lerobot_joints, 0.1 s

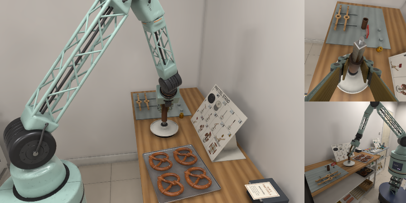R joints 60 38 122 -84 -31 -148, 551 -566 165, 61 -4 -79, -6 -100 0, 34. Torso joints 155. Base. Camera -647 -336 862, 88 -11 -47, -14 -99 -2
{"j1.pos": 60.3, "j2.pos": 38.5, "j3.pos": 122.4, "j4.pos": -83.5, "j5.pos": -30.9, "j6.pos": -148.0, "grip.pos": 19, "t1.pos": 154.6, "forward.pos": 0.0, "left.pos": 0.0, "turn_left.pos": 0.0}

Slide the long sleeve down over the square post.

{"j1.pos": 60.3, "j2.pos": 40.0, "j3.pos": 122.7, "j4.pos": -80.2, "j5.pos": -31.0, "j6.pos": -151.5, "grip.pos": 0, "t1.pos": 154.8, "forward.pos": -0.1, "left.pos": 0.0, "turn_left.pos": 0.0}
